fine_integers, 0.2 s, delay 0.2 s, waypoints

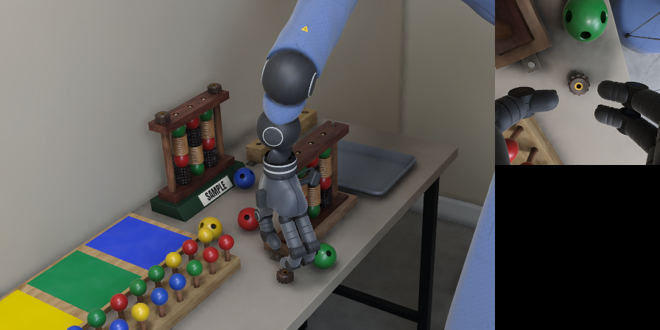R 521 107 55, 1 0 -100, -95 30 0, 40, tips 0 -32 159, 15 31 160, -15 31 160. Base. Camera -247 945 840, 63 -62 -46, -73 -68 -7
52086,10709,5517,-18526,25287,12,4014,0,-3205,15879,1517,3051,16023,-1517,3067,16032,0,0,0

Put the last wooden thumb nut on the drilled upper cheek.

52086,10709,2517,-18539,25326,-21,3986,0,-3181,15791,1517,3053,16053,-1517,3077,16023,-52,65,8
